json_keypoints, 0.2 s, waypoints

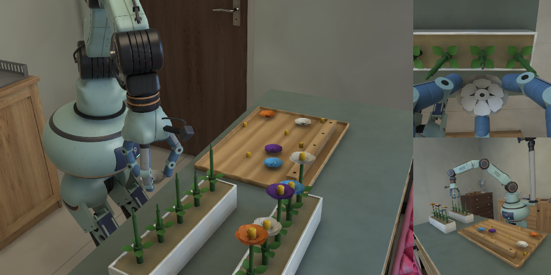R 451 -397 229, 0 0 -100, -53 -85 0, 49, tips 0 -32 147, 28 16 146, -29 17 146. Base. Camera 918 -985 699, -44 77 -46, 87 48 -3
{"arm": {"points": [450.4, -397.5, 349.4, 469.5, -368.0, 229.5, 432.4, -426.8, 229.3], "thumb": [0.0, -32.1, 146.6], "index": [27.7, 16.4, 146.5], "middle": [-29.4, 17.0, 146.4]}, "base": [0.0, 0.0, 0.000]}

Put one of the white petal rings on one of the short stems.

{"arm": {"points": [454.0, -397.8, 334.4, 469.1, -374.7, 214.5, 440.0, -420.8, 214.3], "thumb": [0.0, -29.5, 145.9], "index": [24.2, 13.5, 145.3], "middle": [-26.0, 15.6, 146.4]}, "base": [0.0, -0.2, 0.000]}
